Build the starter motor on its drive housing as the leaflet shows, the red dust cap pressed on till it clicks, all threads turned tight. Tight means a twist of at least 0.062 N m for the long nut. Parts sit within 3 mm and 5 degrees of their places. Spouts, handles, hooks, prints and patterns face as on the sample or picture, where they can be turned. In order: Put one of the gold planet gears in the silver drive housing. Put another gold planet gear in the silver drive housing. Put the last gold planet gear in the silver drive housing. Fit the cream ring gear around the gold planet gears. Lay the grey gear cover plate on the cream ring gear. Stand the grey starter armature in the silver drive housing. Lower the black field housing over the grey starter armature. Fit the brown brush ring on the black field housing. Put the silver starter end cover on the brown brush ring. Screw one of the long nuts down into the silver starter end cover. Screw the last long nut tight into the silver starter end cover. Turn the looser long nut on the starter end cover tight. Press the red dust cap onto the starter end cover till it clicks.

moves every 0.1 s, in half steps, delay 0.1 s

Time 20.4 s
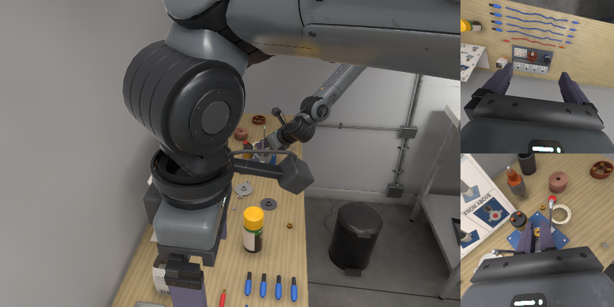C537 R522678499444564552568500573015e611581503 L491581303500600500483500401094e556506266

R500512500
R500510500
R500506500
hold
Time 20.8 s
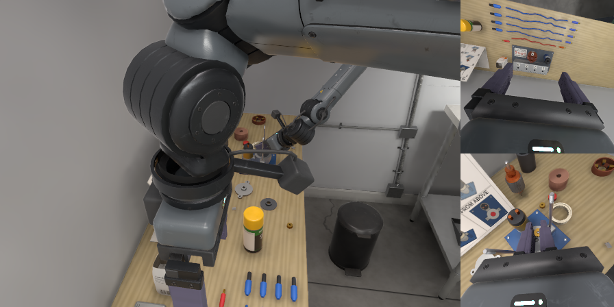C537 R522680499444564552568500573015e610583502 L491581303500600500483500401094e556506266

hold
R500502500500500500510
R500502500500500500504
hold
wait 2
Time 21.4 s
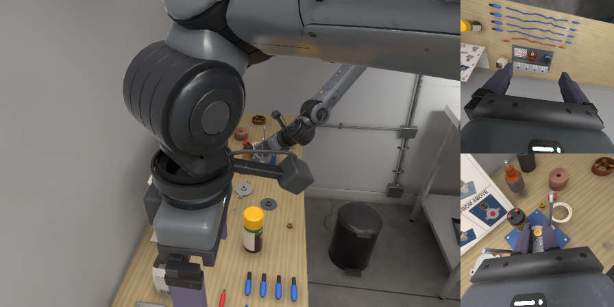C537 R522680499444564552568500573019e610583502 L491581303500600500483500401094e556506266

hold
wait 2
R501490498
R504482498
R512478489
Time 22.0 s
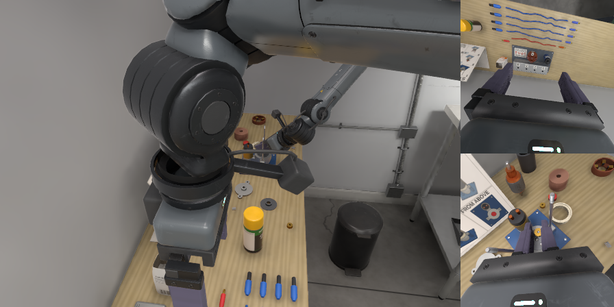C537 R522679499444564552568500573019e611582502 L491581303500600500483500401094e556506266

R525480478
R534478468
R542478463
R544478460
